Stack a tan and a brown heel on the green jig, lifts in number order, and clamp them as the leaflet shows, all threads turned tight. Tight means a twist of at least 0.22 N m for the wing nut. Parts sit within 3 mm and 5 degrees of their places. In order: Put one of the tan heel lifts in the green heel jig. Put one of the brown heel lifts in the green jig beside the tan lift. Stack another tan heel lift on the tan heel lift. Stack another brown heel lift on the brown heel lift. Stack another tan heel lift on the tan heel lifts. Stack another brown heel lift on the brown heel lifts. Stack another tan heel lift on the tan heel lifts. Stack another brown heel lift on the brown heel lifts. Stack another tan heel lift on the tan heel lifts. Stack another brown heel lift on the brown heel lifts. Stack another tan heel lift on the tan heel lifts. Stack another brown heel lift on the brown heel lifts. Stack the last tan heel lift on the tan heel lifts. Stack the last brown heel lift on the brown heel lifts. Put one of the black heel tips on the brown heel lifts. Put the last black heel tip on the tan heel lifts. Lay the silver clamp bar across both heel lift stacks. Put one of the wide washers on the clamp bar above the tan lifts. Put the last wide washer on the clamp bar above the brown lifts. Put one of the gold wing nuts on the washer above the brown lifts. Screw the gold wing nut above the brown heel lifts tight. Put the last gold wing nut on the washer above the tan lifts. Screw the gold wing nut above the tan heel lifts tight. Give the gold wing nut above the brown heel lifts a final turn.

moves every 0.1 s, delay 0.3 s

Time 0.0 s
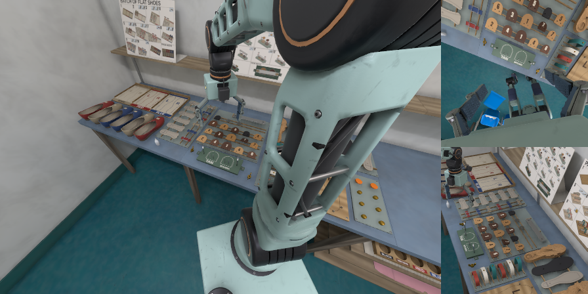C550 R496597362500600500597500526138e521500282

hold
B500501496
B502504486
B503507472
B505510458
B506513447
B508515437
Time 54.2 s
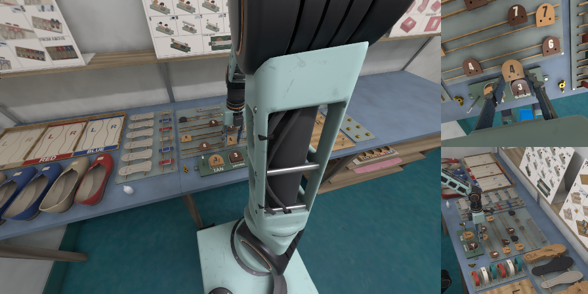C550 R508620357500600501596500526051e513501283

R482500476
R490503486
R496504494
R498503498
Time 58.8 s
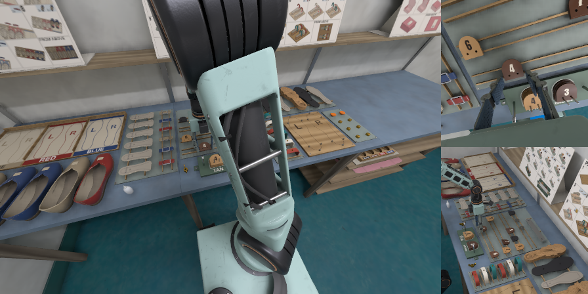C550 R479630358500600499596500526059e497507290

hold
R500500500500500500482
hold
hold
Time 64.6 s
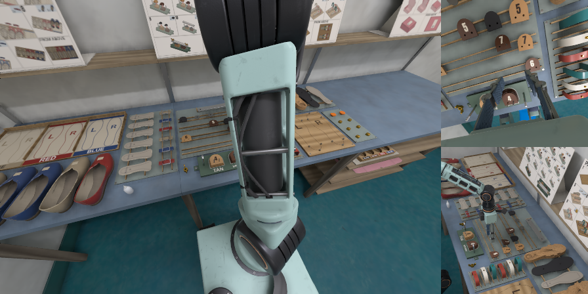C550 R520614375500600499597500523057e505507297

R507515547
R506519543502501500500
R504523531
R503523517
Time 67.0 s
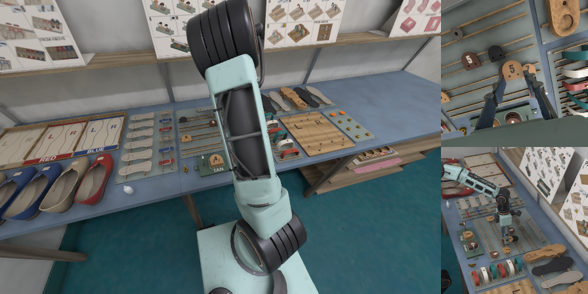C550 R517621393500600501598500522049e500518315

R479497450
R479497451498499500500
R478496450499498500500
R478496450
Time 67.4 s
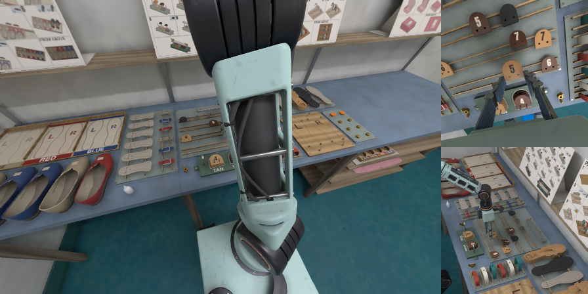C550 R507619370500600501597500524049e503507295

R479497452
R483500461
R488502471498499500500
R493504483
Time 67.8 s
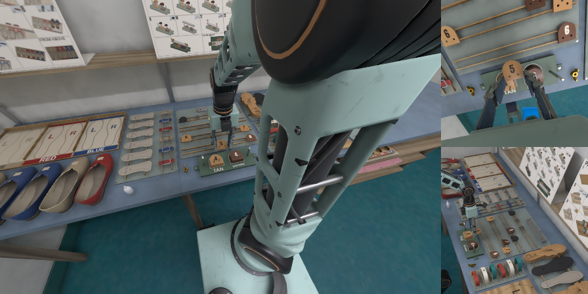C550 R498618348500600502597499526049e516500277

R497505493
hold
R499501500
hold
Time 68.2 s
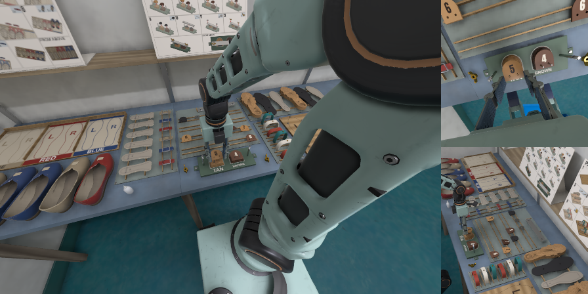C550 R494619337500600500596500527049e525499271

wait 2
R500501500
R501502500
R501503500
R500504500
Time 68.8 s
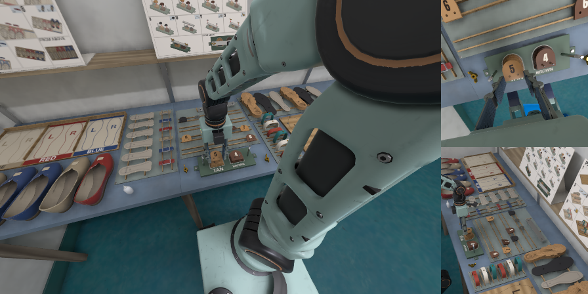C550 R493619336500600500596500527049e525499271

R499505500
R500506500
R500505501
R500505501
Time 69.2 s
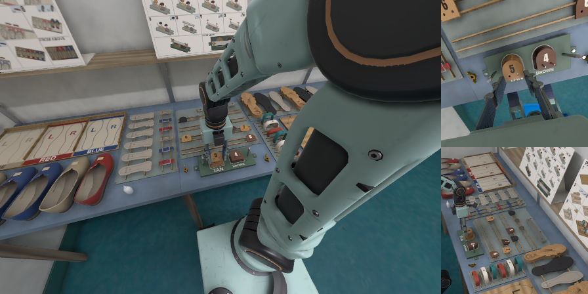C550 R493621336500600500596500527049e524499272

R500505500
R500505500
R500505500
R500505500
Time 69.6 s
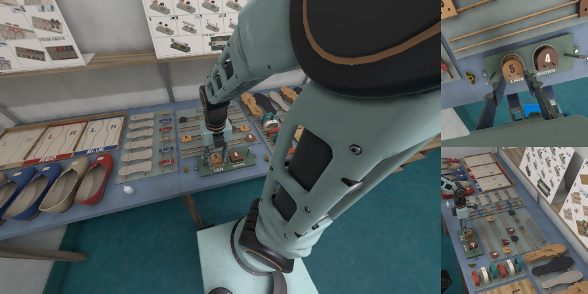C550 R493623336500600500596500527049e521499273

R500503501
hold
hold
R500500500500501500510
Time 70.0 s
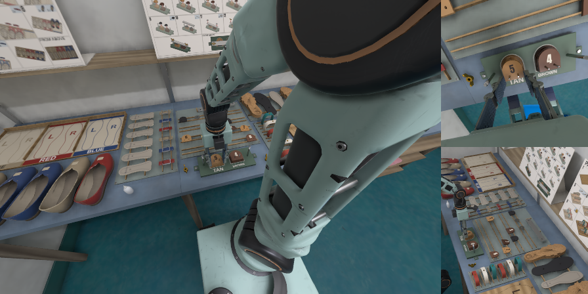C550 R493626336500600500596500527049e520499274

R500500500500501500507
hold
hold
R500498501
R500489503
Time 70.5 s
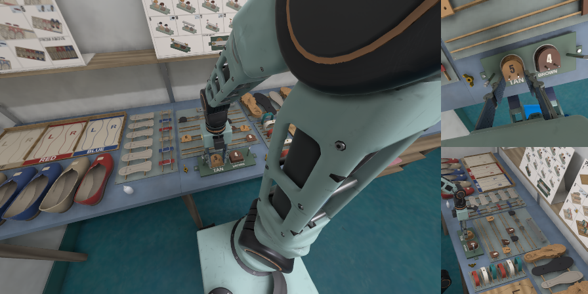C550 R493626336500600500597500526055e520499274

R499481511
R498485529
R496493546e459507523
R495499554500499500500e450512532
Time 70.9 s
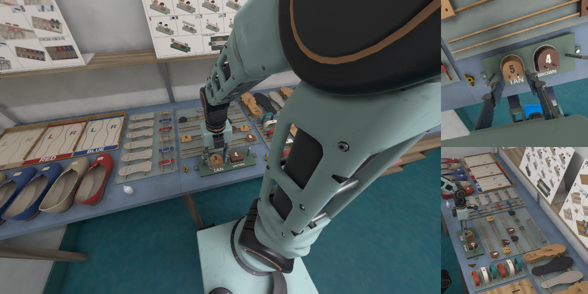C550 R494623337500600500597500526056e521499273

R496502555e455516536
R497504555
R496504554
R496503554
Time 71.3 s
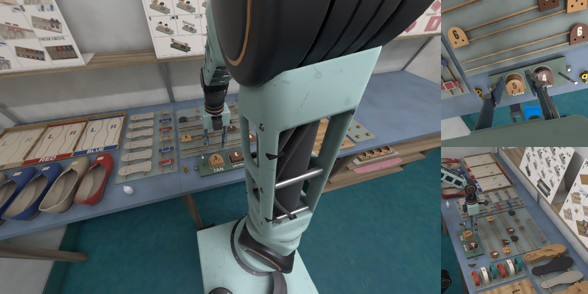C550 R491619354500600499596500527056e507502282

R496504556
R496507554
R496511549
R497518535e491526529
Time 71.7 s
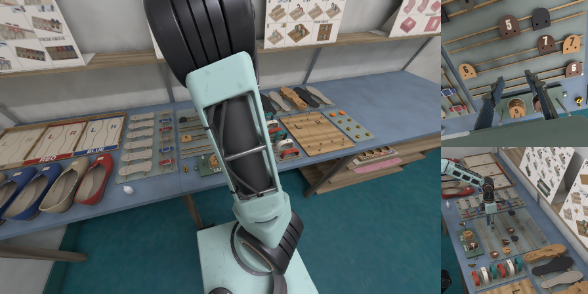C550 R489621379500600499596500527056e493512300

R498521519
R499516508
R500510502
R501504500
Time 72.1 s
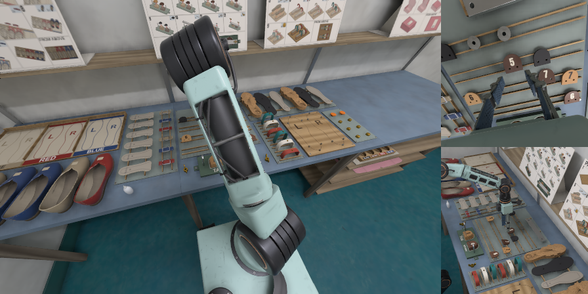C550 R488625398500600499596500527056e488525317

hold
R500500500
hold
R500500500500500500482
